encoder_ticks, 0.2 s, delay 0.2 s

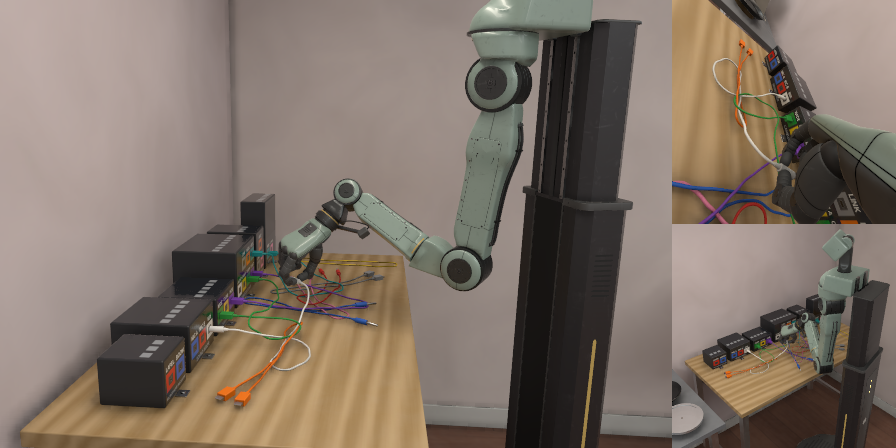R joints 42 1 119 32 -89 -68, 489 -219 83, 19 -24 -95, 88 48 5, 0, tips 22 43 128, 28 68 131, 8 54 76, -13 52 68. Torso joints 656. Base. Camera 646 1164 525, -18 -96 -20, -98 18 1
2524,2058,3401,2408,1034,1278,0,22,43,128,28,68,131,8,54,76,-13,52,68,656,0,0,2048

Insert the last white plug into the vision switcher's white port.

2576,2202,3208,2536,887,1031,0,24,55,122,27,55,123,8,54,76,-13,52,68,656,0,0,2048
